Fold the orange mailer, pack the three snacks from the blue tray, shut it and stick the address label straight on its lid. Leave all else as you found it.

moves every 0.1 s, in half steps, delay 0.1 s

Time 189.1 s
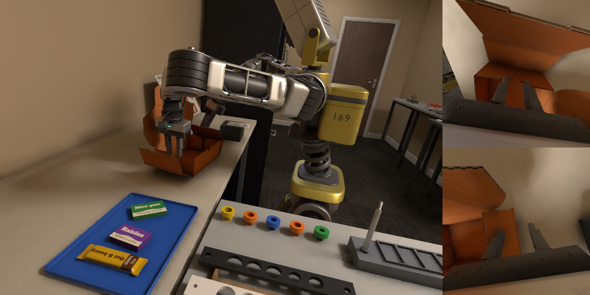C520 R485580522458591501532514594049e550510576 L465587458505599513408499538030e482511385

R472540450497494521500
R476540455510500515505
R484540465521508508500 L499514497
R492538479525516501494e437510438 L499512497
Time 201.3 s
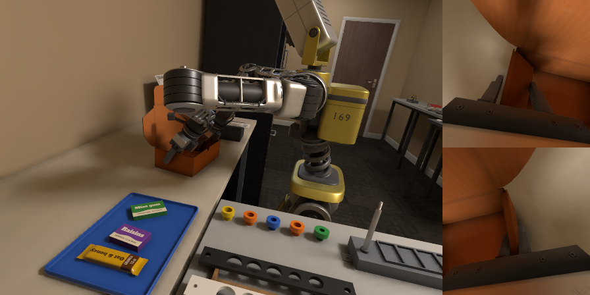C520 R482600514452585520539500592009e533521562 L460596463446583512533508594050e479521392

L490514485489492503476
L492510493
L491510492496498500490
L493512496496498500490
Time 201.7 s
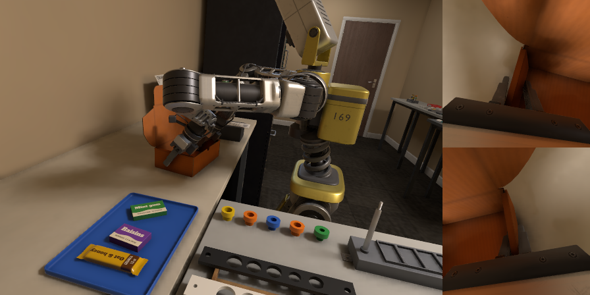C520 R481600514452585520538500592009e533521562 L459597461444582507530512595028e479522392

L493512496494498499490
L494512499494496499490
L496512500496498500490
L496512502498500499490
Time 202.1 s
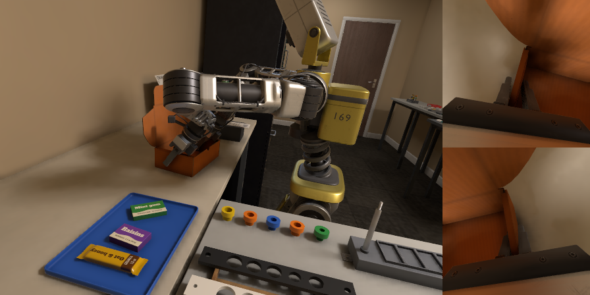C520 R481600514452585521539500592009e533521562 L458597460444582507530512595019e479522391

L499512506505504496491
L498512508511508493492
L499510506511508493493
L498510503505502496494
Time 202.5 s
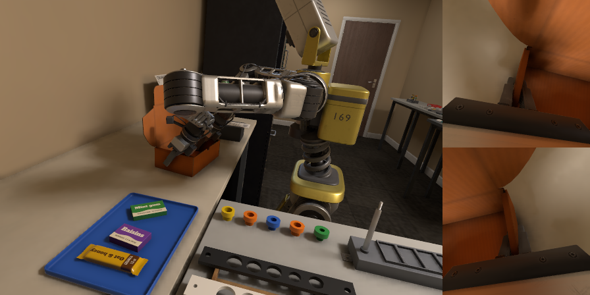C520 R481600514452585521539500592009e533521562 L459597461447583518536503593010e481522385

L496508502498498499495
L497508501496498500495
L497508501496498500495
hold
L497516501497498498508
L497526501499500497500
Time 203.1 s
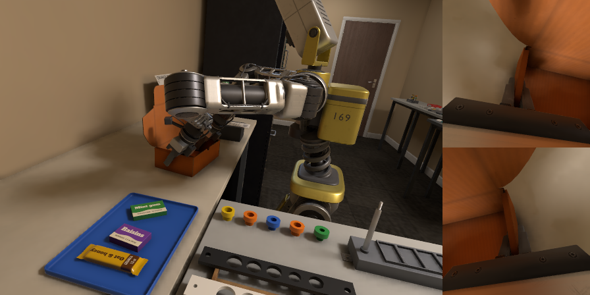C520 R481600514452585520539500592009e533521562 L459597461448583520538501593009e481522384

L497542501502502497500
L497550501501500498500
L497550501
L497548501
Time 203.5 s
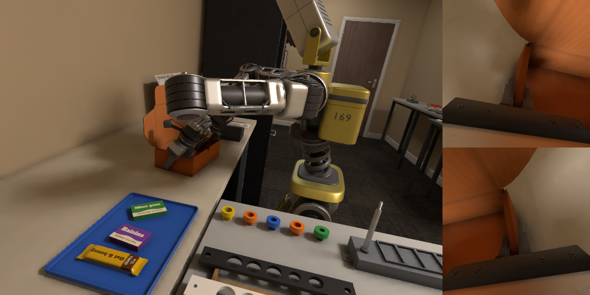C520 R481600514452585520539500592009e533521562 L459600461451585520538501592010e481523385

L495538501
L495522501
L495514501
hold
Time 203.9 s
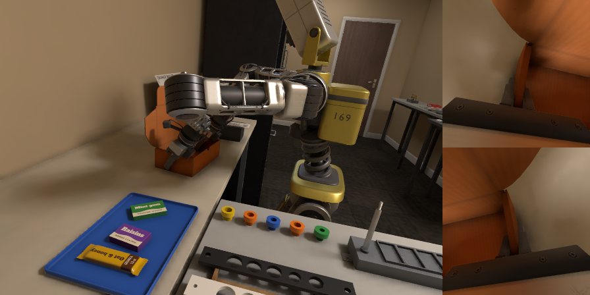C520 R481600514452585520539500592009e533521562 L459600461452585520538500592010e481523385

hold
R495520509502500504519 L493514503503500507518
hold
hold
hold
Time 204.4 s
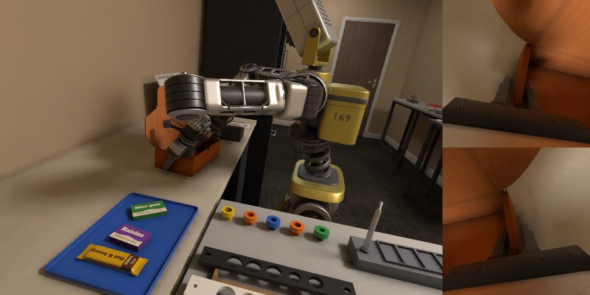C520 R481600514452585520539500592028e533521562 L459600461451585520538500592027e481523385

R496516507 L497510501
R496486507 L497480501501500503500
R499446506501500505504 L498440499
R498402503 L499396497e514446473
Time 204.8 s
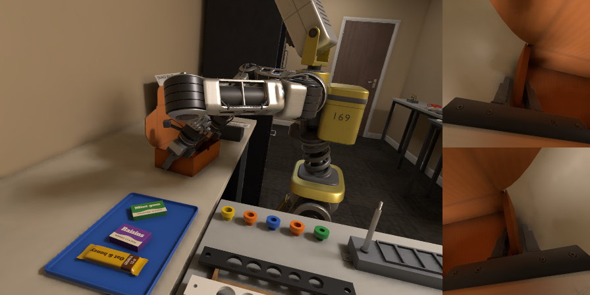C520 R481598515452585521539499592028e534518563 L458597461451585520538500592027e482521383

R503384502501500503504 L503382483502498501508e523438462
R506402513490510497500 L501408452502486492500e535454446
R507432523477520491500 L499444416501472482510
R507460527468530488500 L500474388501464475500
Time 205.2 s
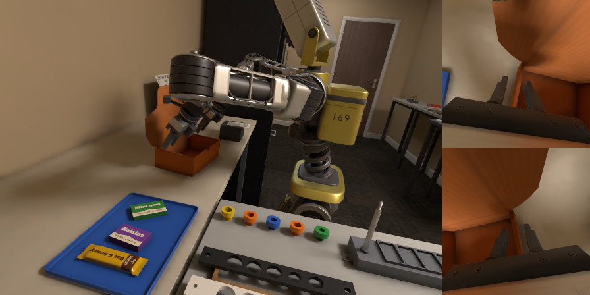C520 R482577517453586519543503590033e541507568 L459576454452586518532498595045e489511372

R506476525461538483500 L500492372501460471510
R508482526458542481500 L500502365501458471500
R507484530458542481503 L500504365501458471509
R508486533458540481500 L499508366500458469500
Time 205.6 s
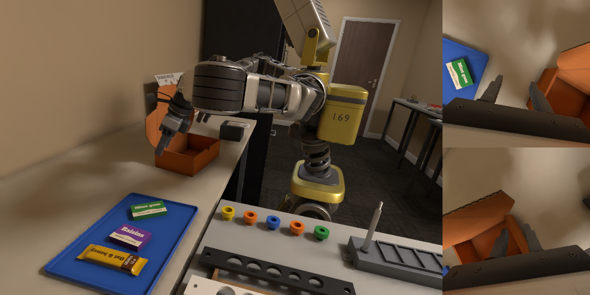C520 R484571522467594504567520571033e549509576 L459574427467594507502493600064e504516354

R508484533456540483500 L500516369500456469503
R506482532456542483500 L501542382500456469500
R506482532458542481500 L503568402500458469500
R504482533458540481500e539510521 L504580428499464474500
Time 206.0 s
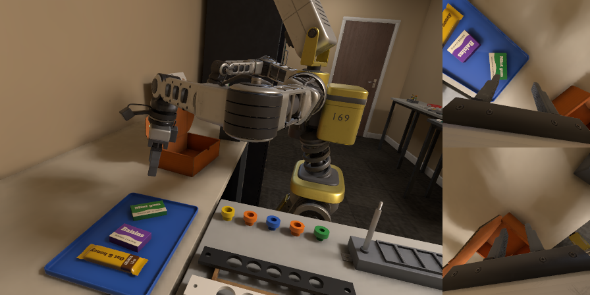C520 R486567529477596482588528539036e558513582 L459580401488599501470496595068e514521347

R504482533458540481503 L504572451500472481500
R504478533458540481500 L503542476499484490500
R504480533458540481500 L500514493
R504478533456542483500
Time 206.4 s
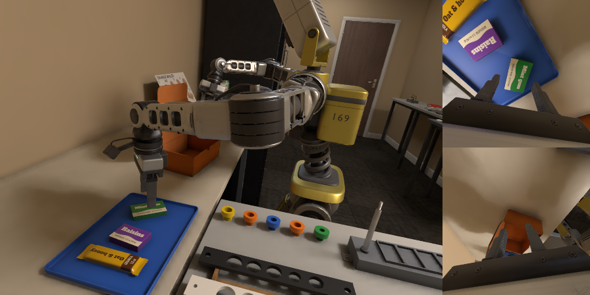C520 R487562536481589458597523503039e566516585 L459592392500600500454500589068e514523347

R504478533456542483500
R501476533458540481500
R499478532461538483500
R499488521476524490500
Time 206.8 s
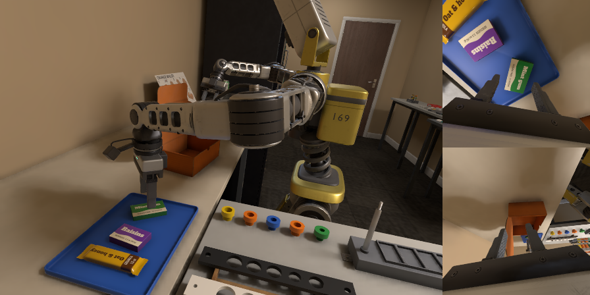C520 R487558542476577441596508472039e571519587 L459592392500600500454500589068e514523347

R500496507
hold
hold
hold
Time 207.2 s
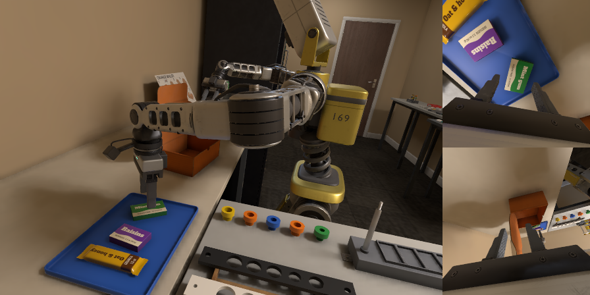C520 R487556545473571435592500462039e574520588 L459592392500600500454500589068e514523347

R500500500500500500500
L500500500
L503498499
hold
L502498501
hold
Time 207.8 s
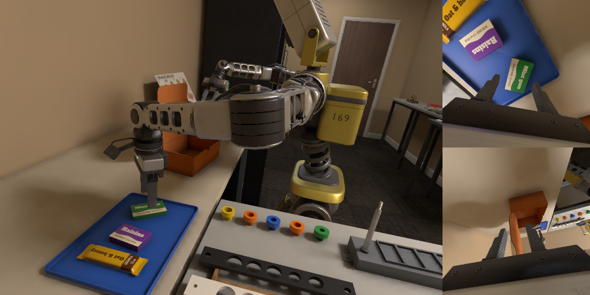C520 R487556545473571435592500461039e574520588 L460591392500600500454500589068e514523347

hold
L501524503
L501548505500502500500
R500502500 L501554505500504500500
L500544504e487498506
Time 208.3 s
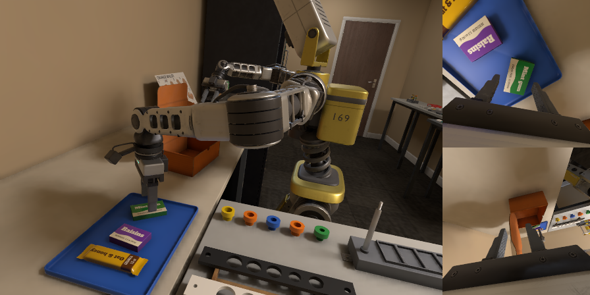C520 R487556545473571435592500462039e574520588 L460598393500600500455500589068e512523348

L501526503e491496504
L502510501500500500497e497498501
Le500500500
L500500500500500500497
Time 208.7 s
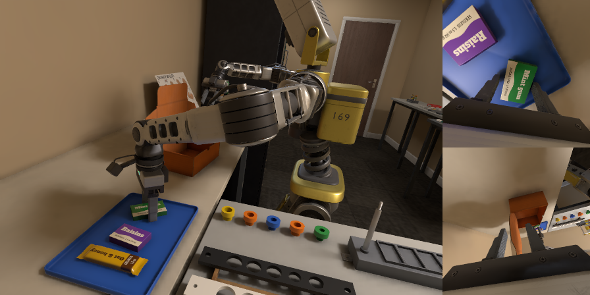C520 R487557545473571435592500462039e574520588 L460602393500600500456500590065e511523349

hold
L500500500500500500497
hold
L499500502500500500497
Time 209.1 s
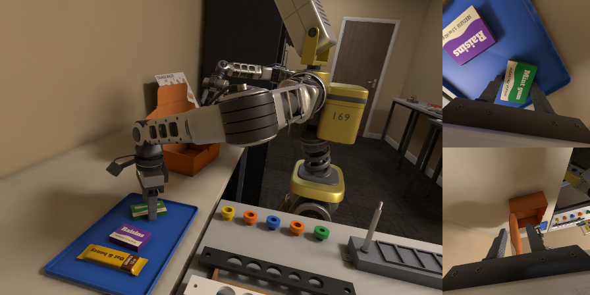C520 R487556545473571435592500462039e574520588 L460602393500600500456500590059e511523349

hold
L500500500500500500497
hold
L500500500500500500497
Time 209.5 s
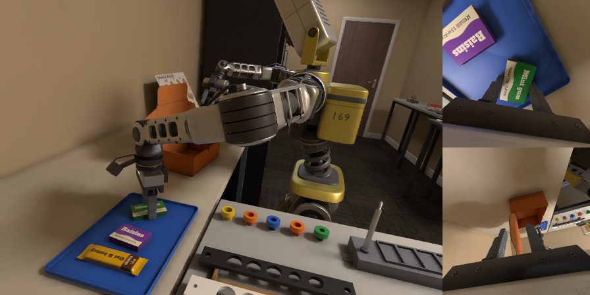C520 R487556545473571435592500462039e574520588 L460602393500600500456500590053e511523349

L500500500
L500500500500500500497
hold
L500500500500500500497
L500500500500500500497
L500500500500500500497
L500500500500500500497
L500494500500500500497
L500462504500500500497
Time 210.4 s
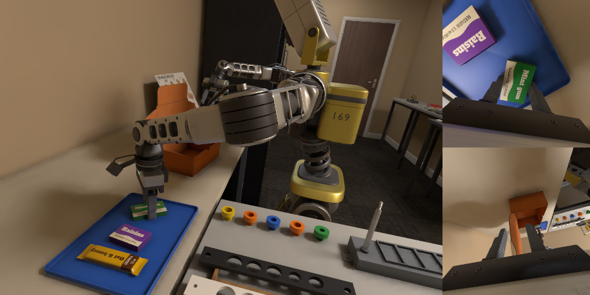C520 R487556545473571435592500462039e574520588 L460602393500600499456500590051e511523349

L502426513500502500497
L506404536500514500497
L508402563500524500497
R500500500 L511416591500532500497e458466531
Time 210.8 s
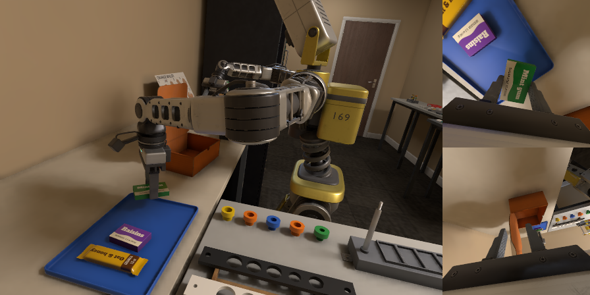C520 R487556545473571435592500462039e574520588 L461584401499600500464500593051e511520349

L515438612501534498497
L516464624500534500497
L517490631500534500497
L516502633501532498497
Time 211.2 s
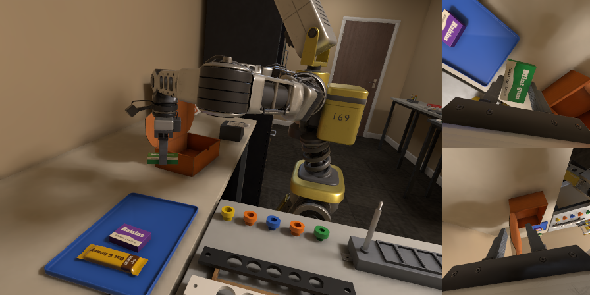C520 R487556545473571435592500462039e574520588 L465575426499600499488500599051e496512362

L517504634501532498497e428470604
L517502634500532500497
L517500634502532501497
L514502635503532499497
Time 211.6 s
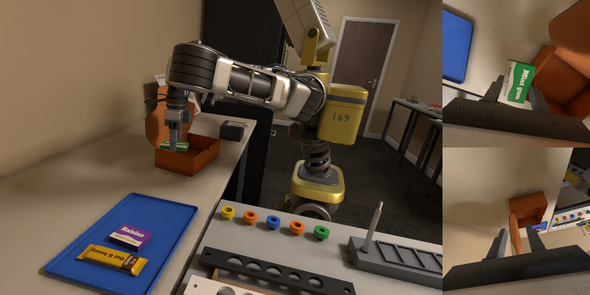C520 R487556545473571435592500461039e574520588 L468576454500600499512501599051e483508385

L516504633501532498497
L517506631500532500497e477498627
L520506626502528501497
L522512607502520501497
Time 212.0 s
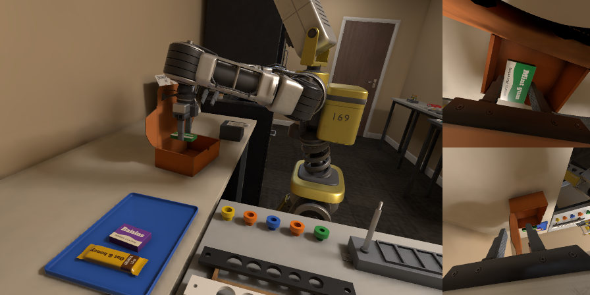C520 R487556545473571435592500461039e574520588 L473577482500600499534501594051e478508412

L520518582502510501497
L511514544502504501497
L502504515502500501497
L500500500
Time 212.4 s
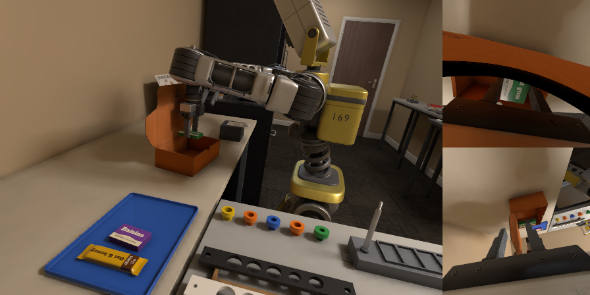C520 R487556545473571435592500462039e574520588 L475579493500600500538500592051e478510423

hold
L498506499
L498536499
L500568500
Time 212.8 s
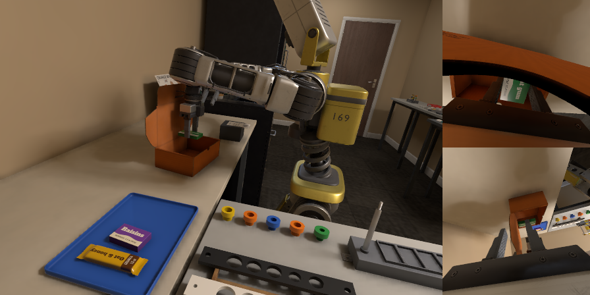C520 R487556545473571435592500462039e574520588 L475582493500600500538500592051e478511423

L500586500
L500584500
L500568500
L500546500
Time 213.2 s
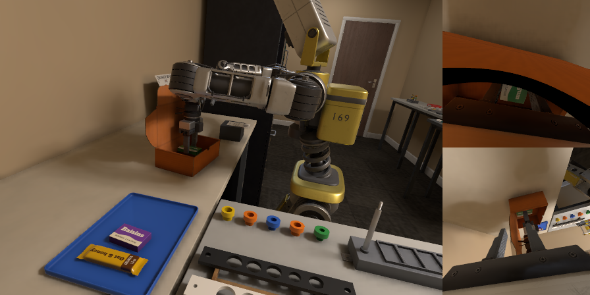C520 R487556545473571435592500462039e574520588 L475599493500600500538500592051e477521425

L500524500
L502508501500502500510
L500500500500502500508
L500492500500500500500e501488503
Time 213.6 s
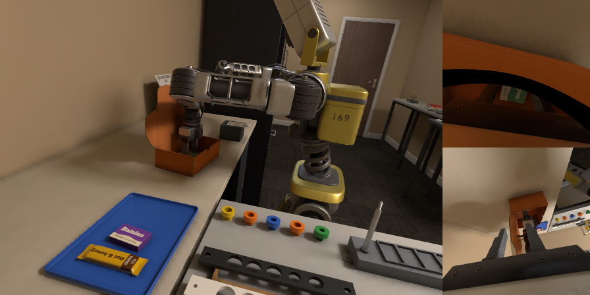C520 R487556545473571435592500462039e574520588 L476602493500600500539500592059e477522426

L500460500
L499424497
L498396485
L496390465500496500504
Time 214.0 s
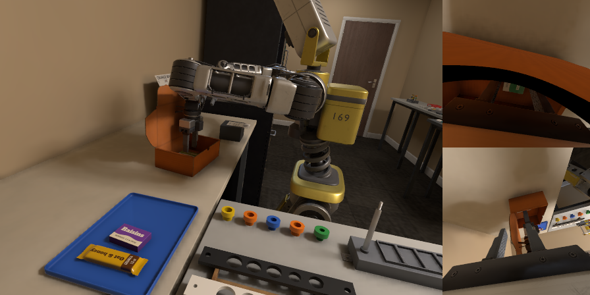C520 R487556545473571435592500462039e574520588 L475588492500600500539500592059e477514423

L490420431500480500500
L485460400498460499505
L482486379498452499500e511484385
L482494370500452500504e522490375
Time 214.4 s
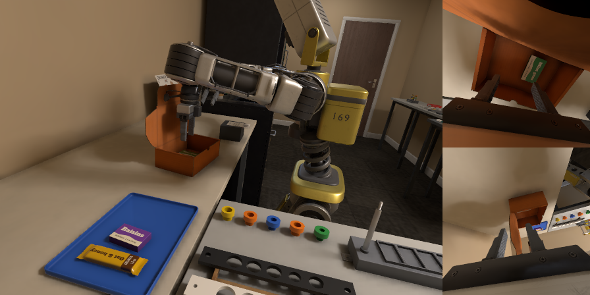C520 R487556545473571435592500462039e574520588 L472577473500600500516500599067e478507403

L483496366500454500500e532498372
L483496366498456499504e543504379
L483496366498456499500e553514380
L481496365498454499504e563516388
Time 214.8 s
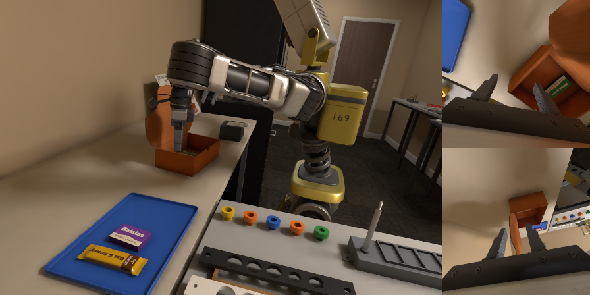C520 R487557545473571435592500462039e574520588 L469576445500600500483500598075e487508376

L481496365500454500500
L480496367500454500504
L481496365498454499500
L481496365498454499504
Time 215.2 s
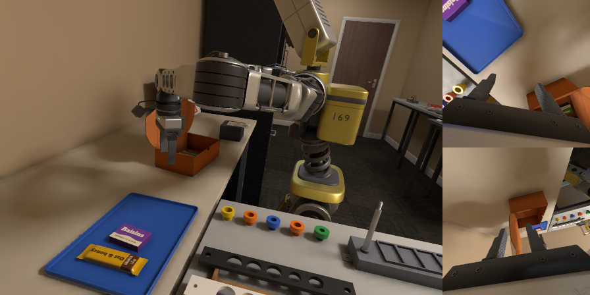C520 R487556545473571435592500462039e574520588 L465575420500600501455499589083e499512359

L481496365498456499500
L479496364497456501503
L480500367497454501500
L481508369498452499500
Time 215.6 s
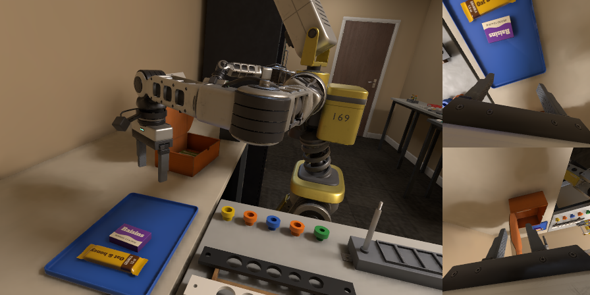C520 R487556545473571435592500462039e574520588 L460574388500600500425500566090e518522345

L483536380498452499500
L485564397499454502500
L488578423497460501500
L492570448498470499503
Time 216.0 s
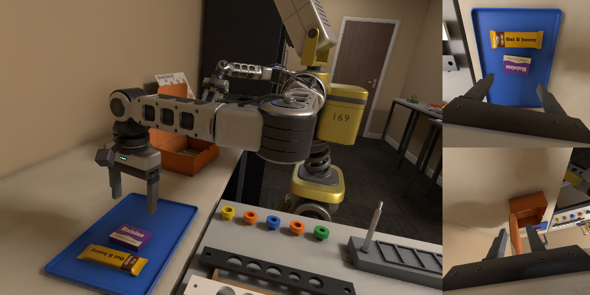C520 R487556545473571435592500462039e574520588 L457586366500600500407500538090e525526342

L496542476499484502500
L500514493499494502500
L500502500
hold
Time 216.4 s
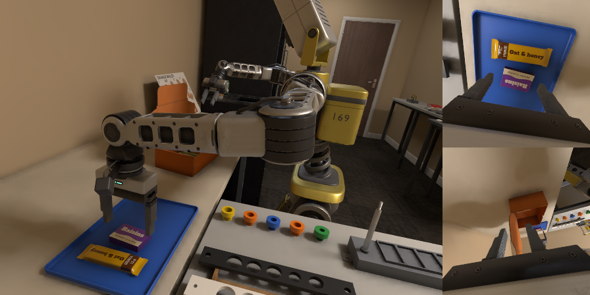C520 R487556545473571435592500462039e574520588 L457591363500600500405500531093e525526342

hold
hold
L502520513500508500500
L504540524500514500500
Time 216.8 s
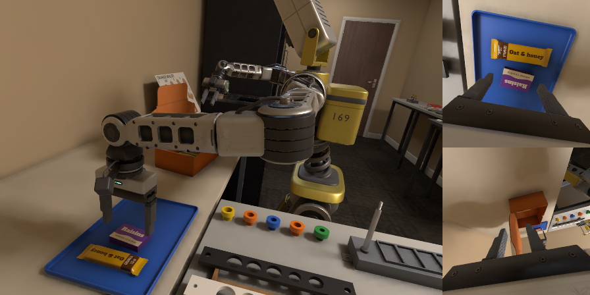C520 R487556545473571435592500462039e574520588 L457593364500600500405500533093e524525342

L503550518
L500548507
L500530500
L500510500500500500497
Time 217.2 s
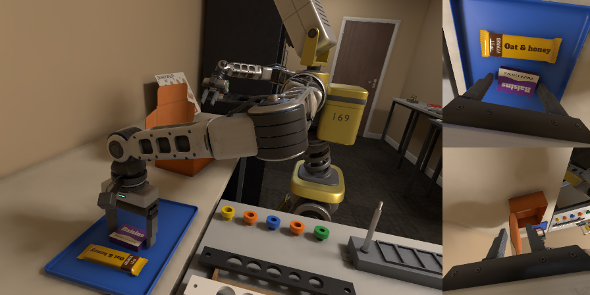C520 R487556545473571435592500462039e574520588 L457602366500600499407501536093e522525343

L500500500
L500500500500500500497
L500500500502500501497
L500500500500500500497
